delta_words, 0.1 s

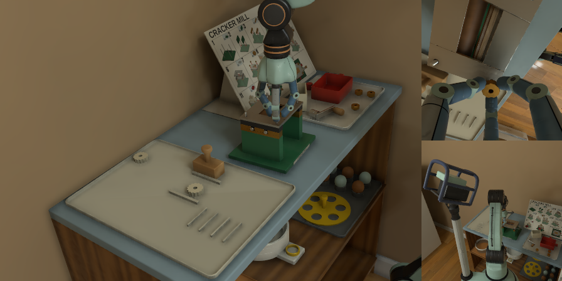R 113 562 1037, -2 100 -2, 76 0 -65, 19, tips 0 -18 146, 15 8 147, -15 8 146. Base. Camera 713, -5 52 86, 100 9 0

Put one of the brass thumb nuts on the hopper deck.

R down 4 tipaway 0 close 15t500509496i489493495m511493495 B500500500
